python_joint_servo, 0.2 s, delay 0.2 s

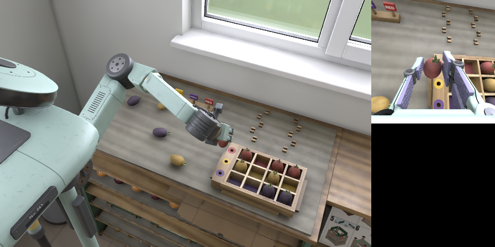R joints -3 116 78 116 102 101 -115, 590 -374 147, 67 -7 -74, 2 -99 12, 37. Torso joints 561. Base. Camera -210 -618 1014, 64 31 -70, 44 -90 0
arm.servo_j([-0.061, 2.025, 1.370, 2.024, 1.787, 1.763, -2.014])
arm.gripper.move(0.037)
torso.move(0.561)
base.move(0.000, 0.000, 0.000)

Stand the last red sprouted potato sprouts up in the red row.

arm.servo_j([0.253, 2.014, 1.574, 1.801, 2.067, 1.814, -2.051])
arm.gripper.move(0.026)
torso.move(0.563)
